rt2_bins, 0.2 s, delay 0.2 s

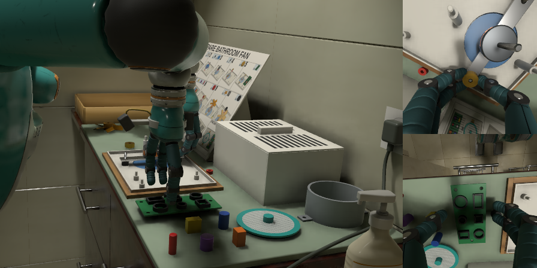R 355 -225 65, -1 0 -100, 0 100 0, 73, tips 0 -46 145, 12 45 147, -12 45 147. L 470 35 51, -1 -1 -100, -50 87 0, 14, tips 0 19 145, 12 -13 147, -12 -11 146. Base. Camera 128 -963 362, 36 90 -25, 93 -35 6

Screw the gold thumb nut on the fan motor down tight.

0 128 128 128 128 128 128 105 128 128 128 128 128 128 128 128 128 128 128 128 130 128 161 230 128 136 130 128 120 131 128 122 130 128 128 128
